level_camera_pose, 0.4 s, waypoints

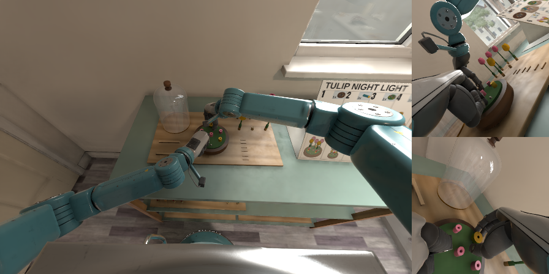R 25 485 425, 1 100 0, -38 1 93, 27, tips 15 26 124, 24 67 125, 6 68 125. L 2 495 334, 25 84 49, -37 55 -75, 0, tips 21 -44 80, 18 -43 123, 6 -43 74. Base. Camera 548, 0 80 59, 100 0 0
R506621356501600500462501593027t500500500i500500500m500500500 L501624333525584549463555425000t500500500i500500500m500500500 B500500500

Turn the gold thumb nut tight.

R506621357501600500414501550027i500501500 L500627333523585547463553424000i502510495m501500501
